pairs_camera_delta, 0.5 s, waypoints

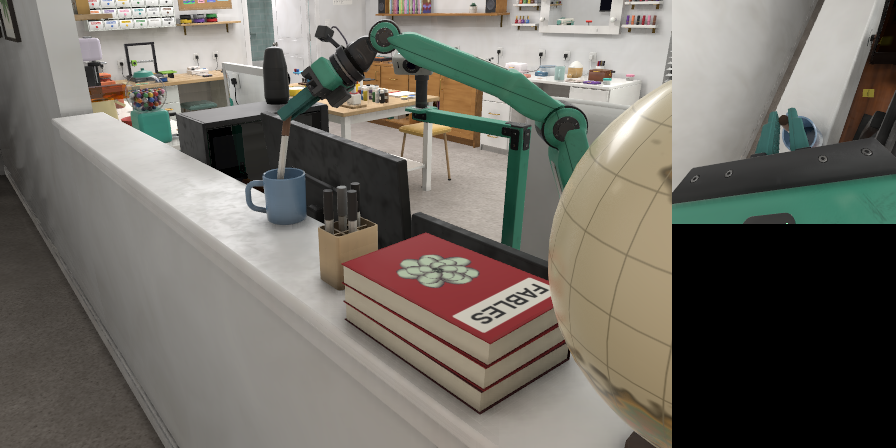R -88 -202 1025, -78 54 32, 33 -8 94, 13. Camera 389, -4 -93 -37

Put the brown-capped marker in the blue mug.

position x=-1 y=+60 z=+21 rotation rx=-0.1 ry=+0.0 rz=-0.1 grip=+37
